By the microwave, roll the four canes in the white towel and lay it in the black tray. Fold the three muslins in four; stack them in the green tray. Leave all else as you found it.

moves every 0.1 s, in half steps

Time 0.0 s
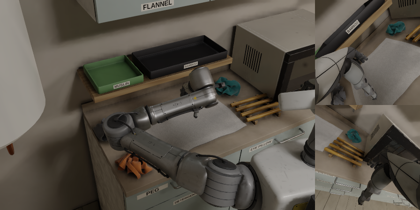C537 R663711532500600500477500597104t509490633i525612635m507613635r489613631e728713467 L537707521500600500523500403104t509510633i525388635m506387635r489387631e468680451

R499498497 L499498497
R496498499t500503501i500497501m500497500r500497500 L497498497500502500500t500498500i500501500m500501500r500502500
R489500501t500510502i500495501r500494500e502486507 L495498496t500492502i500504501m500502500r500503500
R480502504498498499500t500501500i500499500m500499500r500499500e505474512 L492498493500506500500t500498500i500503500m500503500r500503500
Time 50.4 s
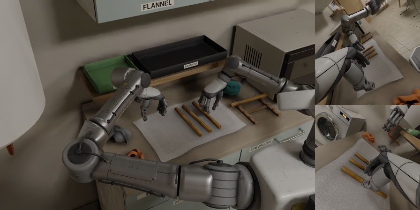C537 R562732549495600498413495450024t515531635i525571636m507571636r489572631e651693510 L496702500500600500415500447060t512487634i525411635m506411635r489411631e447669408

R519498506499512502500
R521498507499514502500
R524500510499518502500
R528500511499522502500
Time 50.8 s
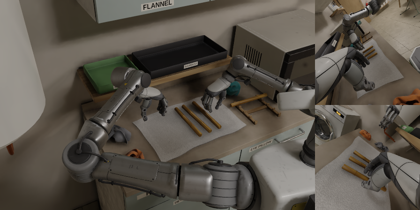C537 R565732550494600498409494458025t515530635i525571636m507571636r489572631e657694510 L496702500500600500415500447060t512487634i525411635m506411635r489411631e447669408

R530500512499524502500
R531500514499526504500
R533500515499528504500
R535500515499530504500e547506492
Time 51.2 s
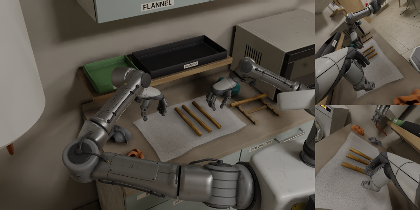C537 R571732554492600498403492478025t515530635i525571636m507571636r489572631e666697509 L496702500500600500415500447060t512487634i525411635m506411635r489411631e447669408

R537500516501532504500
R539500517501534504500
R539500517501534504500
R539500517501536504500
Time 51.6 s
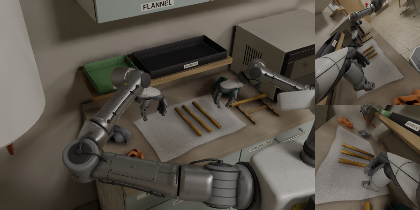C537 R578732557489599500401489498025t515530635i525571636m507571636r489572631e677698506 L496702500500600500415500447060t512487634i525411635m506411635r489411631e447669408

R541502517501536504500
R541502517501538504500
R540500519503538505500t500499500i500501500r500501500
R541500517503538505500
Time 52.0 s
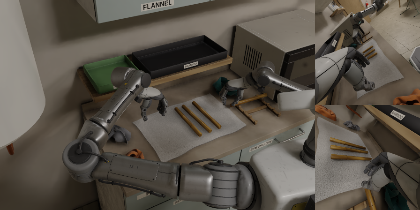C537 R587733562487599504405486528025t515530635i525571636m507571636r489572631e687701503 L496702500500600500415500447060t512487634i525411635m506411635r489411631e447669408

R541500517503538505500
R537500516503536505500
R537502516503536505500
R537502516503536503500
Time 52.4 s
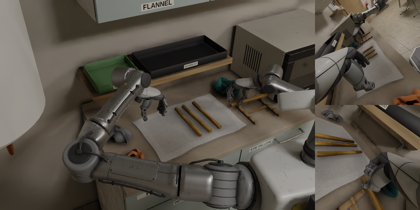C537 R594733567485598510417482552026t515529635i525572636m507571636r489573631e693706499 L496702500500600500415500447060t512487634i525411635m506411635r489411631e447669408

R535500515503536503500
R535500515503534503500
R533500515503532503500
R529502514501530503500
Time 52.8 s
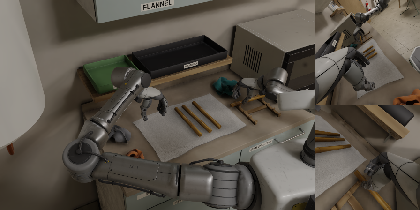C537 R601733571486598515433479571026t515529635i525572636m507571636r489573631e696710495 L496702500500600500415500447060t512487634i525411635m506411635r489411631e447669408

R527502513502528501500m500501500
R525500512504526501500
R524500510504524501500
R521500507502522501500
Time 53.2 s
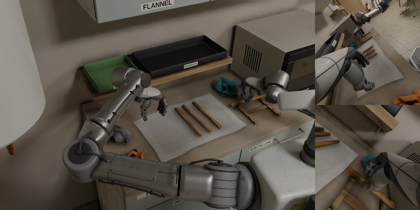C537 R606734573487597519446477581027t515530635i525572636m507572636r489573631e696714493 L496702500500600500415500447060t512487634i525411635m506411635r489411631e447669408

R519500506502518501500
R515498507502514501500
R511500504502512501500
R508500502502508501500
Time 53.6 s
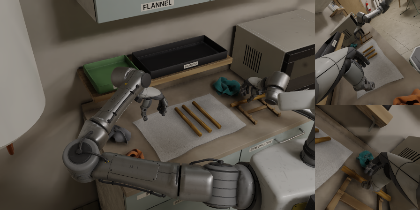C537 R610734575489597521458476587027t515530635i525572636m507572636r489573631e695716492 L496702500500600500415500447060t512487634i525411635m506411635r489411631e447669408

R506500500500504500500
R504498499501502498500
hold
hold
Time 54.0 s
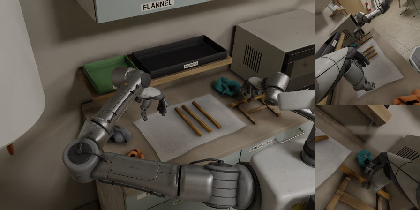C537 R610734576490597522459476588027t515530635i525572636m507572636r489573631e695717492 L496702500500600500415500447060t512487634i525411635m506411635r489411631e447669408

hold
R501502498
R501506498
R501514498499500502500
R501520498e499506497
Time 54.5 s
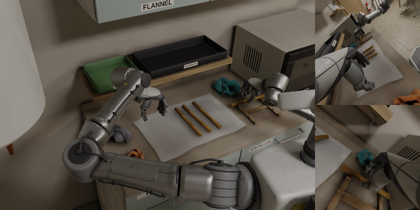C537 R610736576490597522459476588027t515530635i525572636m507572636r489573631e695718492 L496702500500600500415500447060t512487634i525411635m506411635r489411631e447669408

R503522499
R503520499
R501516498
R501510498
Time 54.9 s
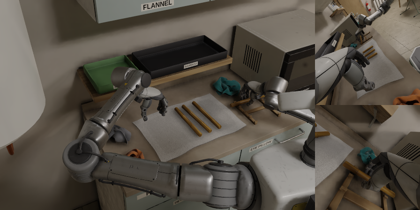C537 R610740576490597522459476588027t515530635i525572636m507572636r489573631e695719491 L496702500500600500415500447060t512487634i525411635m506411635r489411631e447669408

R501504498
hold
hold
Rt501504500i500496500m500496500r500496500
